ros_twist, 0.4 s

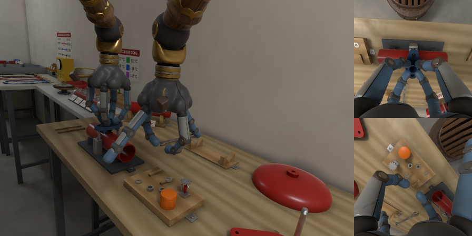R 539 -220 1002, 0 0 -100, 0 100 0, 30, tips 0 -25 163, 146 0 158, 0 25 163, -140 0 163. L 531 46 1009, 0 1 -100, -74 67 0, 22, tips 0 21 178, 21 0 178, 1 -21 177, -21 0 177. Base. Camera 199 -593 1238, 69 67 -29, 71 -69 9

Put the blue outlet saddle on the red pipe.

right_twist: {linear: {x: 0.000, y: 0.000, z: 0.000}, angular: {x: 0.00, y: 0.00, z: 0.00}}
right_gripper: {position: 0.030}
right_thumb: {thumb_x: 0.000, thumb_y: 0.000, thumb_z: 0.000}
right_index: {index_x: 0.000, index_y: 0.000, index_z: 0.000}
right_middle: {middle_x: 0.000, middle_y: 0.000, middle_z: 0.000}
right_ring: {ring_x: 0.000, ring_y: 0.000, ring_z: 0.000}
left_twist: {linear: {x: 0.000, y: 0.000, z: -0.022}, angular: {x: 0.00, y: 0.00, z: 0.00}}
left_gripper: {position: 0.007}
left_thumb: {thumb_x: 0.000, thumb_y: 0.000, thumb_z: 0.000}
left_index: {index_x: 0.000, index_y: 0.000, index_z: 0.000}
left_middle: {middle_x: 0.000, middle_y: 0.000, middle_z: 0.000}
left_ring: {ring_x: 0.000, ring_y: 0.000, ring_z: 0.000}
cmd_vel: {linear: {x: 0.000, y: 0.000}, angular: {z: 0.000}}
